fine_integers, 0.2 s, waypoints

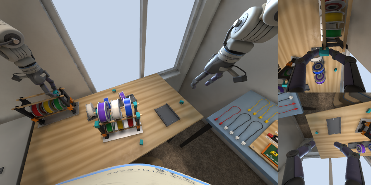R 416 -270 1107, 17 0 -99, -28 96 -5, 52, tips 0 -34 146, 0 34 147. L 435 489 1008, -1 1 -100, 90 45 0, 19, tips 0 17 145, 0 -19 146. Base. Camera 99 4 1397, 67 2 -74, 3 -100 0
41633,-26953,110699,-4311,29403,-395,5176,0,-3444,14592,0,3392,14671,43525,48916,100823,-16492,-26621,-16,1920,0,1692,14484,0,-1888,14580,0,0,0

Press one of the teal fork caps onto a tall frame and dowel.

41655,-26960,110680,-4310,29413,-389,5189,0,-3414,14617,0,3427,14676,43526,48906,100810,-16500,-26620,-58,428,0,-1597,12520,0,2918,11278,9,0,-1
